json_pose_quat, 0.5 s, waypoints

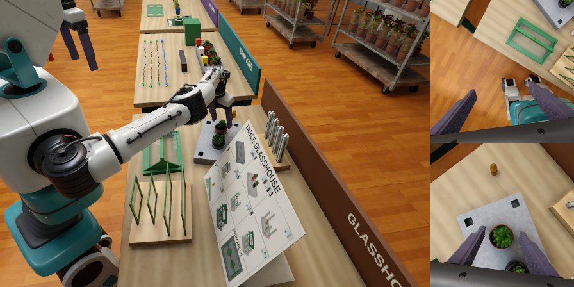R 683 -105 90, 25 2 -97, 9 -100 0, 72. L 292 188 391, 3 0 -100, 4 -100 0, 111. Base. Camera -31 -697 768, 57 50 -66, 68 -73 3
{"right": {"position": [0.683, -0.105, 0.090], "rotation": [0.006, -0.991, -0.046, -0.127], "gripper": 0.072}, "left": {"position": [0.292, 0.188, 0.391], "rotation": [0.002, 1.000, 0.018, 0.017], "gripper": 0.111}, "base": [0.000, 0.000, 0.000]}

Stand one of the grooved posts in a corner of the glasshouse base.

{"right": {"position": [0.649, -0.113, 0.154], "rotation": [0.001, -0.994, -0.006, -0.112]}, "left": {"position": [0.376, 0.254, 0.338], "rotation": [-0.003, 0.996, 0.066, 0.061], "gripper": 0.041}}
